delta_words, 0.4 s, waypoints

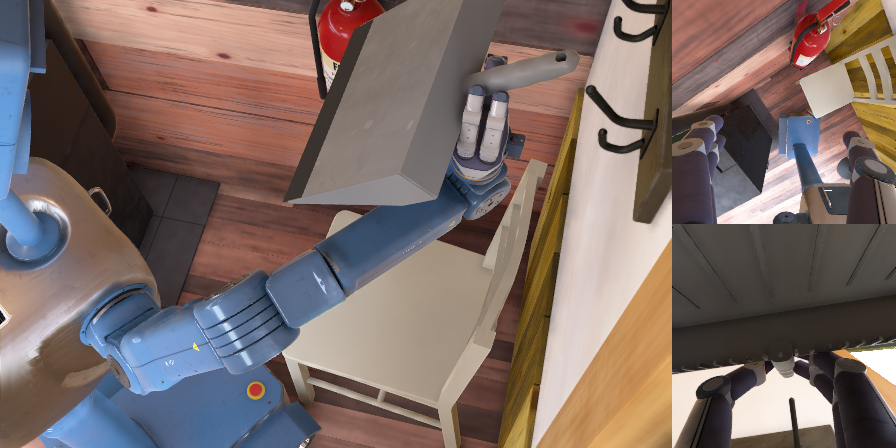R 96 652 474, 0 -99 -11, -26 10 -96, 16, tips 0 -17 145, 12 15 146, -12 17 147. L -345 931 1041, 7 100 6, 65 0 -76, 126, tips 0 75 146, 12 -74 147, -12 -74 147. Camera 2372, -7 89 45, 100 8 0

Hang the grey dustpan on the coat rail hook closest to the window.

R right 1 up 2 tipaway 4 cw 1 tipleft 7 close 15t500529485i500480493m500474486 L left 1 up 1 tipaway 0
